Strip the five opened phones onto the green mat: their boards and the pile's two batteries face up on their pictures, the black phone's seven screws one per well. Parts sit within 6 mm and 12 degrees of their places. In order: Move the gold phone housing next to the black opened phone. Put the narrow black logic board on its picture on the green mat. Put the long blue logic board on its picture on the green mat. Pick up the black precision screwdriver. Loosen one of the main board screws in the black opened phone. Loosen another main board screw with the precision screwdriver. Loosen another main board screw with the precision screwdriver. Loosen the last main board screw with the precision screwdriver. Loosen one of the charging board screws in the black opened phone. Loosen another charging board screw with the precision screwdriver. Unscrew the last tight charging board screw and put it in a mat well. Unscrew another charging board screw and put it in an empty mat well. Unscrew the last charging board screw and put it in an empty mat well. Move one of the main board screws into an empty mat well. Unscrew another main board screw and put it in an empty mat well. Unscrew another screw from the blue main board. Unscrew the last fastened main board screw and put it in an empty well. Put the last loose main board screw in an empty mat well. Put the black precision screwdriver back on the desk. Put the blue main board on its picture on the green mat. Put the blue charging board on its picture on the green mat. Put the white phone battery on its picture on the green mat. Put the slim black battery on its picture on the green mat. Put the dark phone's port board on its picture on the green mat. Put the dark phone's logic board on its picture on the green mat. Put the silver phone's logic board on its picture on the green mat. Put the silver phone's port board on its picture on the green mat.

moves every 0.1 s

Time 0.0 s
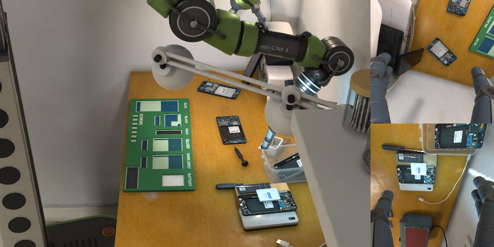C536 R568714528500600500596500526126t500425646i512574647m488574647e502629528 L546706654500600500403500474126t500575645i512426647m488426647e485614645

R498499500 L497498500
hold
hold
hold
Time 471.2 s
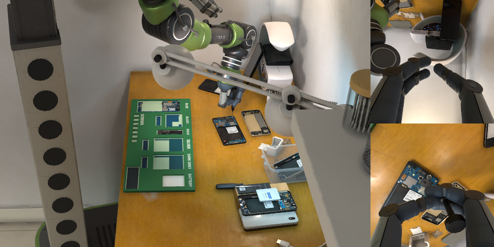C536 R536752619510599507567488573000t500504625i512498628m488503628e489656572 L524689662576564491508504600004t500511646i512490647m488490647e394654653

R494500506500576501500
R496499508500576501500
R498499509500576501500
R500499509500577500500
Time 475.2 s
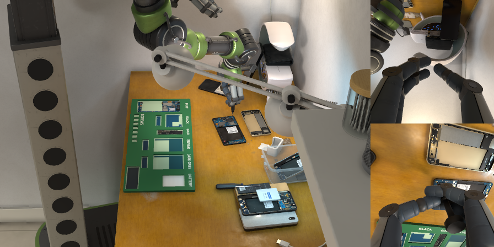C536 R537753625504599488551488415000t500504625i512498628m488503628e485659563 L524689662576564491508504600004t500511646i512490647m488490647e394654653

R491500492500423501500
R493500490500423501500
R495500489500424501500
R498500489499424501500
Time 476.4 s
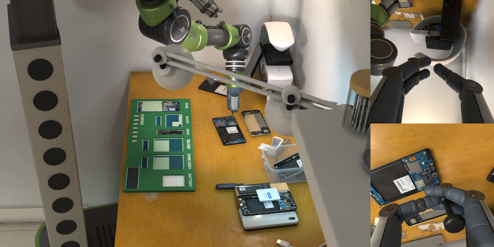C536 R539753618500599512492488599000t500504625i512498628m488503628e488657571 L524689662576564491508504600004t500511646i512490647m488490647e394654653

R511500502500423499500
R510500505500423498500
R508500507500423498500
R506500509501423498500
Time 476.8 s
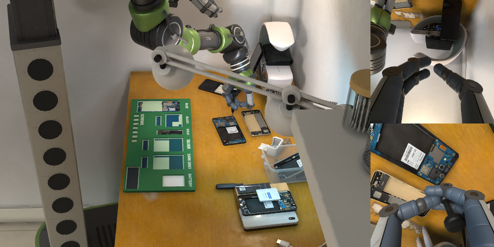C536 R542753619491599508418488556000t500504625i512498628m488503628e482659566 L524689662576564491508504600004t500511646i512490647m488490647e394654653

R504500510501423499500
R503500510501426499500
R501500510502431499500
R499499509502438498500
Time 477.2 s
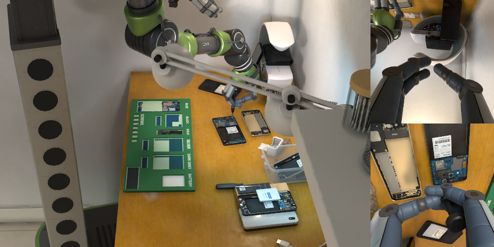C536 R542753622487599498404487475000t500504625i512498628m488503628e480660561 L524689662576564491508504600004t500511646i512490647m488490647e394654653

R498499507502455498500
R498499503
R499498500
R499497499501498500500
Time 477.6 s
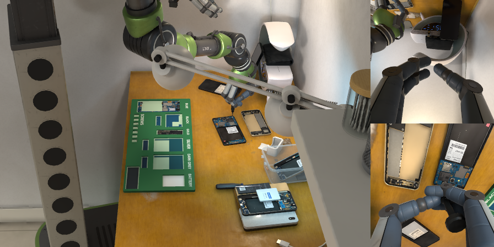C536 R542753623489599496415488448000t500504625i512498628m488503628e479661559 L524689662576564491508504600004t500511646i512490647m488490647e394654653

R500495500
R500494500
hold
hold
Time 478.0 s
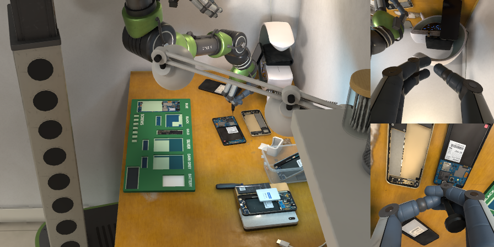C536 R542752624489599496416488448000t500504625i512498628m488503628e478661559 L525689662576564491508504600004t500511646i512490647m488490647e394654653

hold
R500499497500519500500
R500499495500538500500
R501499492500556500500
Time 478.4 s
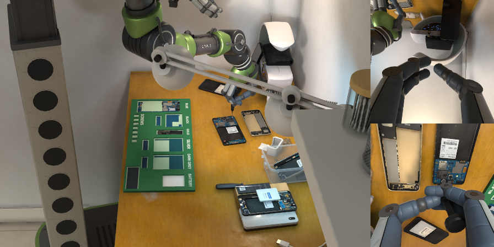C536 R542752623488599499405488470000t500504625i512498628m488503628e478661559 L524689662576564491508504600004t500511646i512490647m488490647e394654653

R500499491500566499500
R499499491500572499500
R498499491500575499500
R496499492499576499500
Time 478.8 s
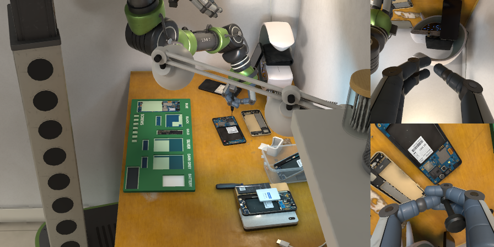C536 R542752620491599509414488550000t500504625i512498628m488503628e480660562 L524689662576564491508504600004t500511646i512490647m488490647e394654653

R494499493499576499500
R491499495499576500500
R490499496500577500500
R490499498500577500500
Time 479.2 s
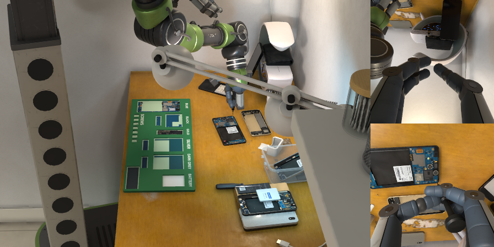C536 R539752618502599512486488598000t500504625i512498628m488503628e485658568 L525689662576564491508504600004t500511646i512490647m488490647e394654653

R489499499500576501500
R490499502500576501500
R491499504500576501500
R492499506500576501500
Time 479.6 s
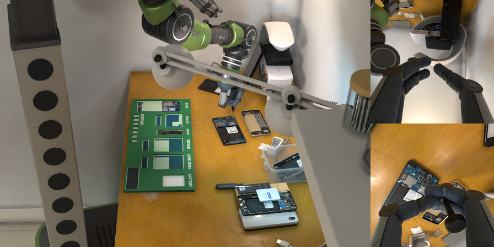C536 R536752619510599507567488573000t500504625i512498628m488503628e489656572 L524689662576564491508504600004t500511646i512490647m488490647e394654653

R494499507500576501500
R497499508500576501500
R498499509500576501500
R500499508501576500500
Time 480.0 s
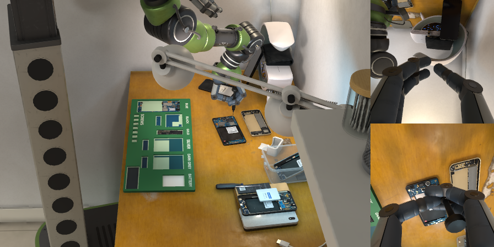C536 R536751622511599496599488493000t500504625i512498628m488503628e491656570 L524689662576564491508504600004t500511646i512490647m488490647e394654653

R501499508501576500500
R504500507501577500500
R506499506501577500500
R507500504501576500500
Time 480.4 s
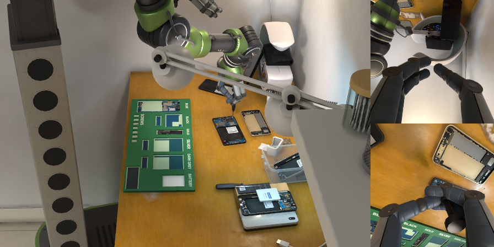C536 R537751625504599489556488418000t500504625i512498628m488503628e487658565 L524689662576564491508504600004t500511646i512490647m488490647e394654653

R507499502501576499500
R508500501500574499500
R507499499501569499500
R507499499501562499500
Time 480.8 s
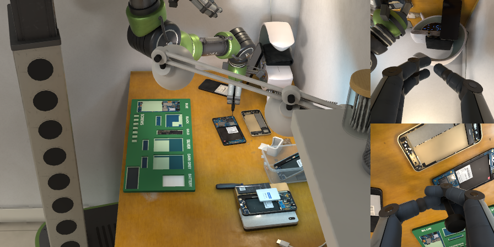C536 R540751625494599489476488404000t500504625i512498628m488503628e481660560 L524689662576564491508504600004t500511646i512490647m488490647e394654653

R505500499501544499500
hold
R500502499
hold
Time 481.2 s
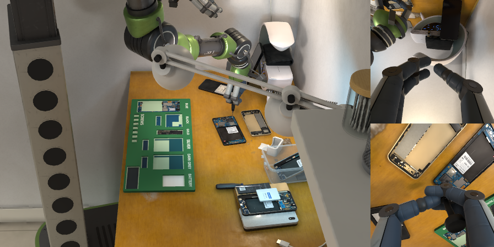C536 R541752625492599492449489415000t500504625i512498628m488503628e479661559 L525689662576564491508504600004t500511646i512490647m488490647e394654653

R499501499
hold
hold
R499500500
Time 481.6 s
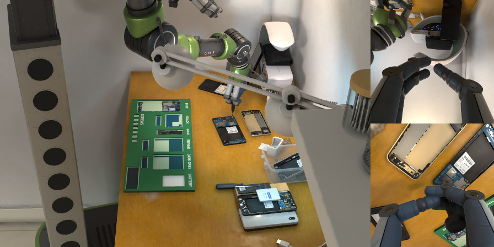C536 R541752625492599492449489415000t500504625i512498628m488503628e479661559 L524689662576564491508504600004t500511646i512490647m488490647e394654653

R499501501
R499502501
R499503500
hold
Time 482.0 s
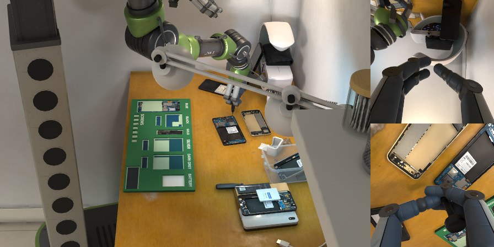C536 R541753625492599492449489415000t500504625i512498628m488503628e480661559 L524689662576564491508504600004t500511646i512490647m488490647e394654653

hold
hold
hold
hold
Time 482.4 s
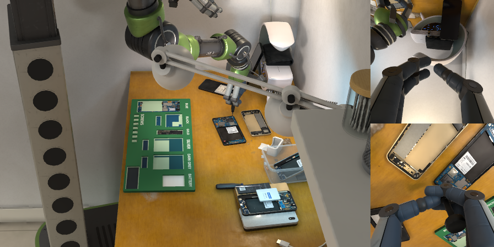C536 R541753625492599492449489415000t500504625i512498628m488503628e480661559 L524689662576564491508504600004t500511646i512490647m488490647e394654653

hold
hold
hold
R499498499
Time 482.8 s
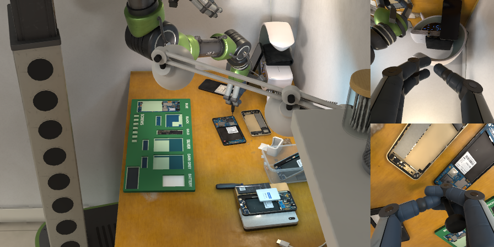C536 R541753625492599492449489415000t500504625i512498628m488503628e480661559 L524689662576564491508504600004t500511646i512490647m488490647e394654653

R500497499
R500496499
hold
hold
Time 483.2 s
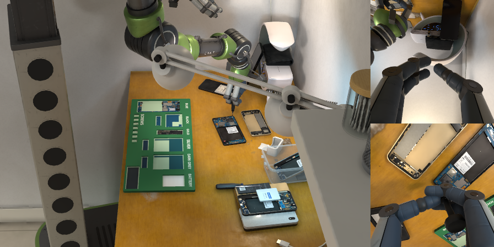C536 R541752625492599492449488415000t500504625i512498628m488503628e479661559 L525689662576564491508504600004t500511646i512490647m488490647e394654653

hold
hold
R499500500
R499502500
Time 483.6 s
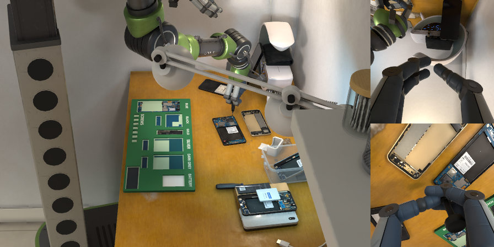C536 R541752625492599492449489415000t500504625i512498628m488503628e479661559 L524689662576564491508504600004t500511646i512490647m488490647e394654653

R499503500
hold
R499501499
hold
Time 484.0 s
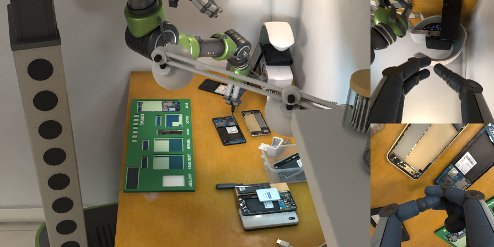C536 R541753625492599492449489415000t500504625i512498628m488503628e480661559 L524689662576564491508504600004t500511646i512490647m488490647e394654653

hold
R497500501500481500500
R494500502500462500500
R492500503500444500500
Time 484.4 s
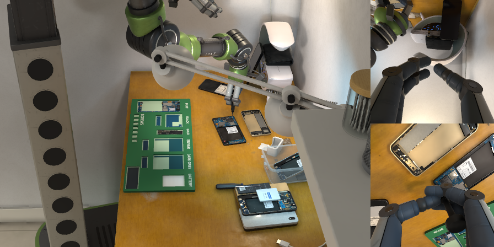C536 R540753625494599489472488405000t500504625i512498628m488503628e481661560 L524689662576564491508504600004t500511646i512490647m488490647e394654653

R491500502501435500500
R490500500501428500500
R490500498501425501500
R490500495501424501500
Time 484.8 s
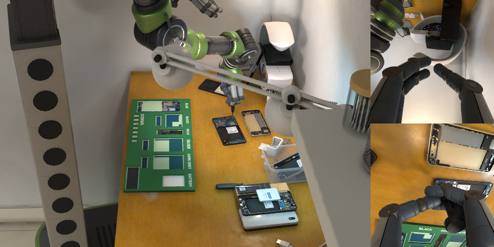C536 R537753625504599489551488415000t500504625i512498628m488503628e485659563 L524689662576564491508504600004t500511646i512490647m488490647e394654653

R491500492500424501500
R493500490500424501500
R495500489500423501500
R497500488499423501500
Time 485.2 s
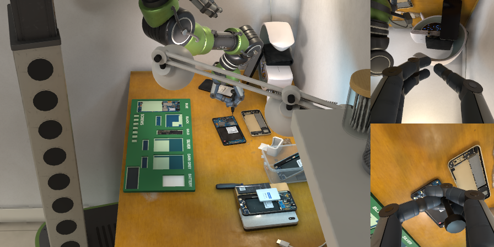C536 R535753623511599497598488487000t500504625i512498628m488503628e490657568 L524689662576564491508504600004t500511646i512490647m488490647e394654653

R499500488499424500500
R502500488499424500500
R505500489499424500500
R508500490499424500500
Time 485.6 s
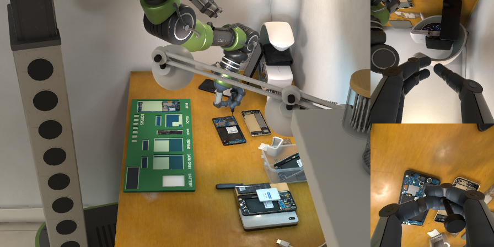C536 R536753619510599507572488568000t500504625i512498628m488503628e491655572 L524689662576564491508504600004t500511646i512490647m488490647e394654653

R509500492499424500500
R510500494499423499500
R511500497499423499500
R511500500499423498500
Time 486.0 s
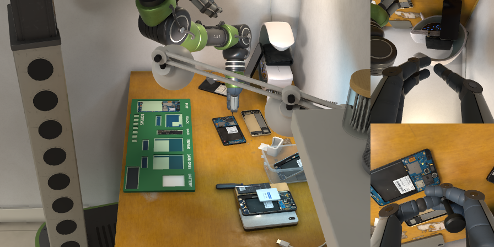C536 R539753618500599512493488599000t500504625i512498628m488503628e487657570 L524689662576564491508504600004t500511646i512490647m488490647e394654653

R511500502499423498500
R510500504500423498500
R509500507500423498500
R507500509500423499500
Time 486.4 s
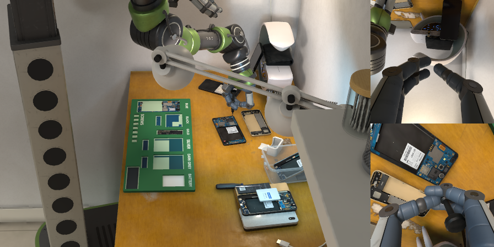C536 R542753620491599508418488556000t500504625i512498628m488503628e482659566 L524689662576564491508504600004t500511646i512490647m488490647e394654653

R505500510501423499500
R503500510501426498500
R501500509502431498500
R500499509502438498500
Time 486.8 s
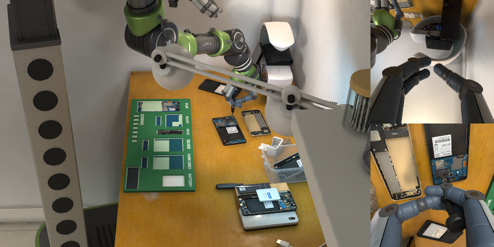C536 R542753623487599498404487476000t500504625i512498628m488503628e479660561 L524689662576564491508504600004t500511646i512490647m488490647e394654653

R499499506502455498500
R499500503502475498500
R498498500
R498497499
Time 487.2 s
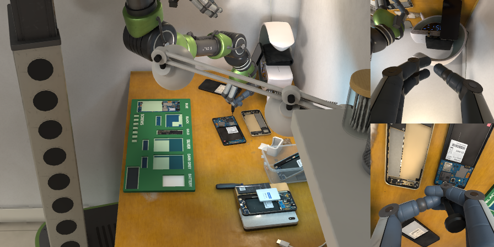C536 R542753624489599496416489448000t500504625i512498628m488503628e479661559 L524689662576564491508504600004t500511646i512490647m488490647e394654653

R499494499
R500492500
R500492500
hold
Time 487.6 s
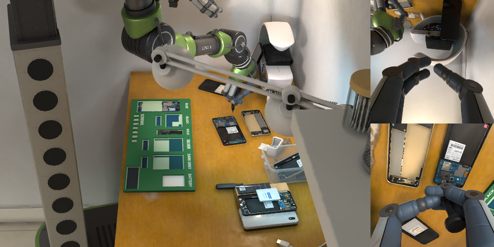C536 R542751624489599496416489448000t500504625i512498628m488503628e478661558 L524689662576564491508504600004t500511646i512490647m488490647e394654653

hold
hold
R500501497500519500500
R501502495500538500500
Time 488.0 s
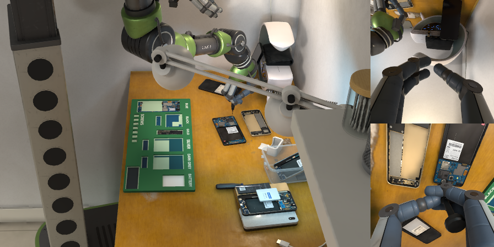C536 R542751623489599497411489456000t500504625i512498628m488503628e478661558 L524689662576564491508504600004t500511646i512490647m488490647e394654653

R501502492500556500500
R501500491500565500500
R499500491500572500500
R497499492500575499500
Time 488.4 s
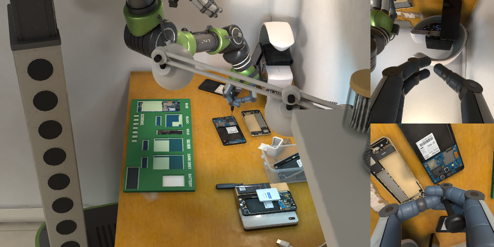C536 R542752621489599506405488530000t500504625i512498628m488503628e479661561 L524689662576564491508504600004t500511646i512490647m488490647e394654653

R495499492499577499500
R494498493499576499500
R492499494499576500500
R490499496500576500500
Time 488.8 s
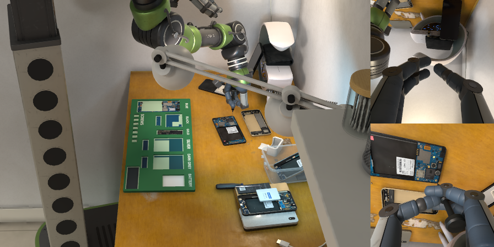C536 R540751619499599512464488593000t500504625i512498628m488503628e483659567 L524689662576564491508504600004t500511646i512490647m488490647e394654653

R490499498500576501500
R489500500500576501500
R490499502500576501500
R491499504500577501500
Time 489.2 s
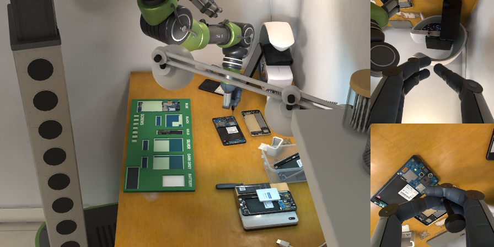C536 R537751619509599509549488586000t500504625i512498628m488503628e488656571 L524689662576564491508504600004t500511646i512490647m488490647e394654653

R492499506500577501500
R494499507500576501500
R496499508500576501500
R499499509500576501500
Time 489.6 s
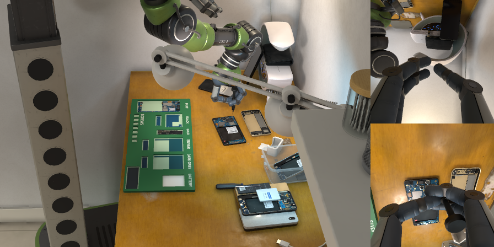C536 R535751622512599499598488515000t500504625i512498628m488503628e491656571 L524689662576564491508504600004t500511646i512490647m488490647e394654653

R500499509500576500500
R502499508501576500500
R503500507501576500500
R506500506501576500500
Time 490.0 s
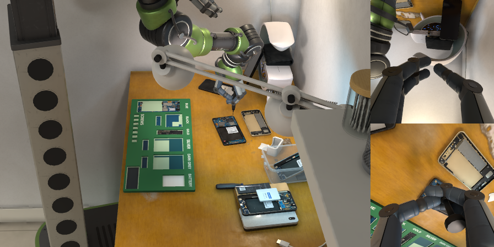C536 R536751624507599490573488433000t500504625i512498628m488503628e488658566 L524689662576564491508504600004t500511646i512490647m488490647e394654653

R507500504501576500500
R508499502501576499500
R508499500501574499500
R508499499501569499500
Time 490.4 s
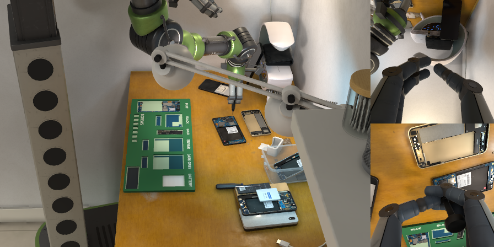C536 R539751625496599488495488401000t500504625i512498628m488503628e482660561 L524689662576564491508504600004t500511646i512490647m488490647e394654653

R507499498501563499500
R505500499501544499500
hold
R500501500500508499500
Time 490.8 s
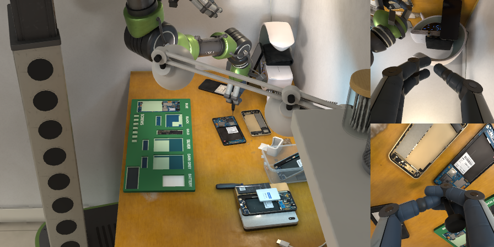C536 R541752625492599492449489415000t500504625i512498628m488503628e479661559 L524689662576564491508504600004t500511646i512490647m488490647e394654653

R499502500
hold
hold
hold
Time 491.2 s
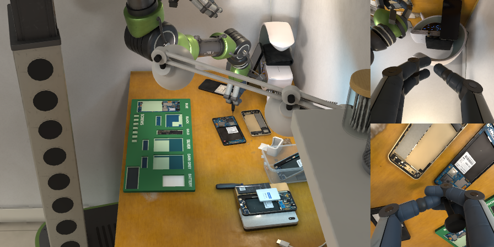C536 R541752625492599492448489415000t500504625i512498628m488503628e479661559 L525689662576564491508504600004t500511646i512490647m488490647e394654653

R498500498
hold
R498502497
R499502498
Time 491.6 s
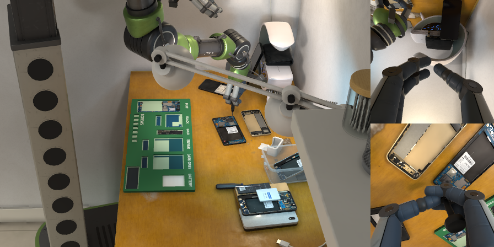C536 R541753625492599492449489415000t500504625i512498628m488503628e479661559 L524689662576564491508504600004t500511646i512490647m488490647e394654653

R499502499
hold
hold
R499500499
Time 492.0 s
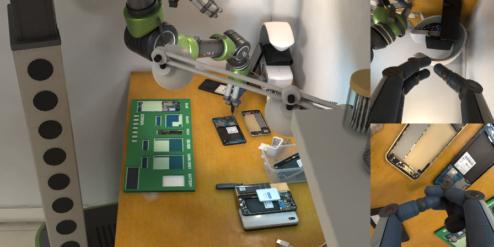C536 R541753625492599492449489415000t500504625i512498628m488503628e479661559 L525689662576564491508504600004t500511646i512490647m488490647e394654653

hold
hold
hold
hold
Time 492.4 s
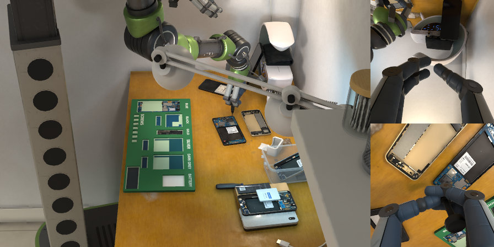C536 R541753625492599492449489415000t500504625i512498628m488503628e479661559 L524689662576564491508504600004t500511646i512490647m488490647e394654653

hold
R499498500
R500496499
hold
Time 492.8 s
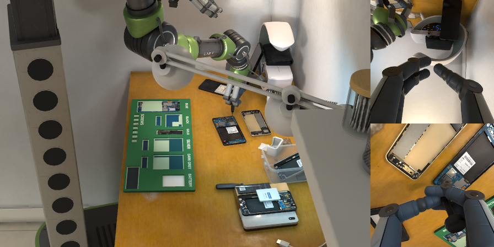C536 R541753625492599492449489415000t500504625i512498628m488503628e479661559 L525689662576564491508504600004t500511646i512490647m488490647e394654653

R500496499
hold
hold
hold
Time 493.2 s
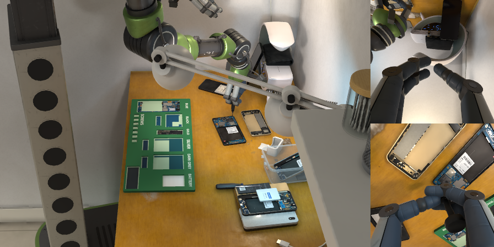C536 R541752624492599492449489415000t500504625i512498628m488503628e479661559 L524689662576564491508504600004t500511646i512490647m488490647e394654653

hold
R499500501
R500501501
R500502501
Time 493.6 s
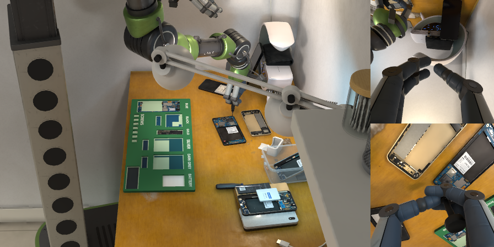C536 R541752625492599492449489415000t500504625i512498628m488503628e479661559 L524689662576564491508504600004t500511646i512490647m488490647e394654653

R500503500
hold
hold
hold
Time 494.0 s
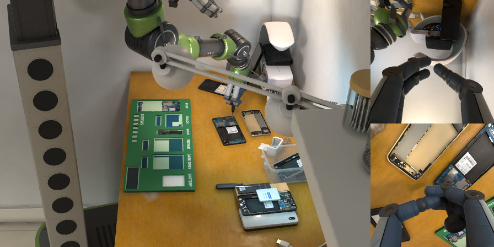C536 R541753625492599492449489415000t500504625i512498628m488503628e480661559 L524689662576564491508504600004t500511646i512490647m488490647e394654653

R499499499
R499497499
hold
R499497500
